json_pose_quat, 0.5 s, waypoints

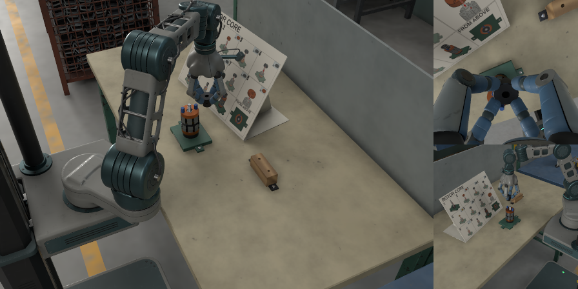R 457 133 178, 1 0 -100, -93 -36 -1, 30, tips 0 -25 155, 25 0 156, 0 24 155, -24 0 155. Base. Camera -5 -918 1024, 32 67 -67, 90 -43 0
{"arm": {"position": [0.457, 0.133, 0.178], "rotation": [0.004, -0.825, 0.566, -0.002], "gripper": 0.030, "thumb": [0.000, -0.025, 0.155], "index": [0.025, 0.000, 0.156], "middle": [0.000, 0.024, 0.155], "ring": [-0.024, 0.000, 0.155]}, "base": [0.000, 0.000, 0.000]}

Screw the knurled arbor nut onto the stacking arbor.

{"arm": {"position": [0.414, 0.171, 0.177], "rotation": [0.004, -0.868, 0.496, -0.001], "gripper": 0.015, "thumb": [0.000, 0.000, 0.140], "index": [-0.014, 0.000, 0.128], "middle": [0.000, -0.014, 0.129], "ring": [0.014, 0.000, 0.128]}}
